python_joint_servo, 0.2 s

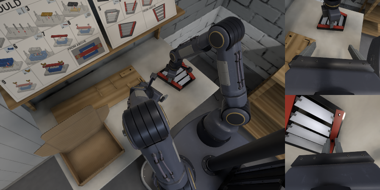R joints -19 41 -35 109 4 32 142, 436 -257 858, 0 0 -100, -44 90 0, 16. L joints -29 34 -9 116 61 29 65, 399 -74 978, 9 -70 -71, -99 -12 0, 110. Torso joints 528. Base. Camera 146 322 1755, 32 -36 -88, -70 -71 4
right.servo_j([-0.328, 0.707, -0.608, 1.906, 0.068, 0.566, 2.478])
right.gripper.move(0.016)
left.servo_j([-0.514, 0.587, -0.153, 2.029, 1.068, 0.512, 1.126])
left.gripper.move(0.110)
torso.move(0.528)
base.move(0.000, 0.000, 0.000)

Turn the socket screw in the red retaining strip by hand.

right.servo_j([-0.322, 0.705, -0.601, 1.906, 0.058, 0.567, 2.457])
right.gripper.move(0.024)
